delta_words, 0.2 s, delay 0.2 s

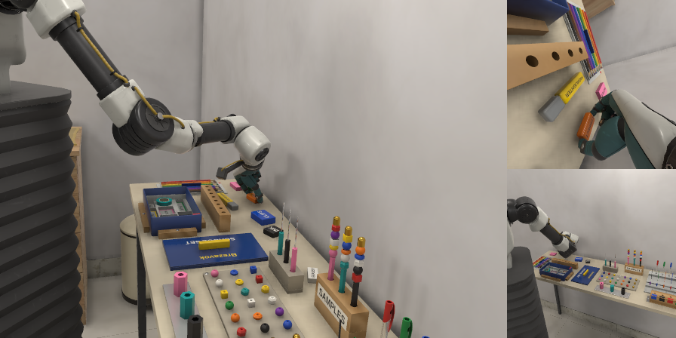R 26 473 1286, 40 88 25, -53 1 84, 29, tips 15 16 124, 15 77 125, 6 44 71, -10 40 63, -21 39 56. Base. Camera 494, 2 29 96, 100 -5 0

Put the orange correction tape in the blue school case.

R left 34 up 42 near 37 tipnear 2 cw 3 tipright 3 close 15t501512499i501488498m500500496r500500497l500500498 B500500500
